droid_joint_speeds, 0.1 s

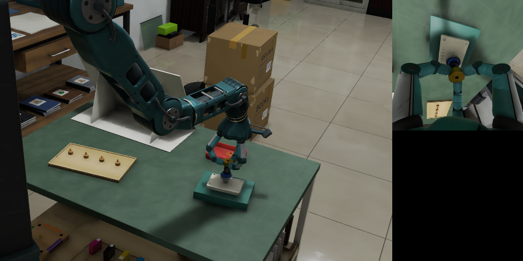R joints -9 30 63 6 -65 167, 557 75 103, -19 -7 -98, -92 -34 21, 24, tips 0 -23 136, 16 9 135, -17 10 136. Torso joints 831. Base. Camera -297 -812 871, 56 68 -47, 80 -60 7

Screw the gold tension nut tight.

[0.00, 0.02, -0.05, 0.13, -0.04, -0.36, 0.83, 0.000, -0.013, 0.006, 0.011, 0.000, 0.005, -0.011, 0.005, 0.006, 0.000, 0.000, 0.000, 0.00]
